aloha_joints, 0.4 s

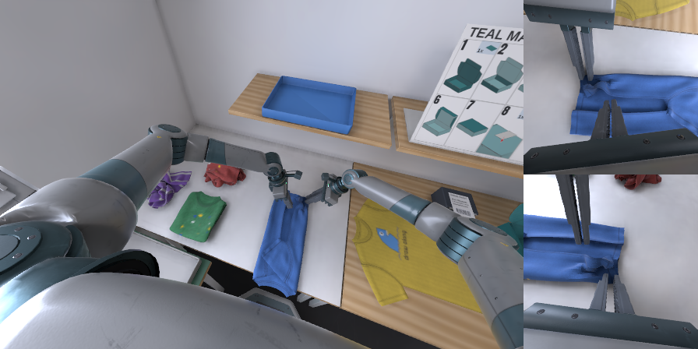R joints 55 24 -86 69 88 -49 -55, 636 -45 798, 1 50 -87, 100 -1 0, 13. L joints 64 27 -101 90 75 -49 -13, 563 35 832, 0 -37 -93, -97 -21 9, 5. Torso joints 875. Base. Head 18 52. Camera 128 23 1592, 58 19 -79, 31 -95 0
[1.119, 0.475, -1.762, 1.563, 1.317, -0.848, -0.225, 0.04, 0.955, 0.422, -1.495, 1.197, 1.543, -0.849, -0.959, 0.10, 0.875, 0.000, 0.000, 0.000, 0.315, 0.909]

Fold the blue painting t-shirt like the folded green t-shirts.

[1.124, 0.474, -1.724, 1.571, 1.315, -0.902, 0.039, 0.08, 0.913, 0.437, -1.439, 1.173, 1.622, -0.828, -1.076, 0.10, 0.875, 0.000, 0.000, 0.000, 0.315, 0.909]
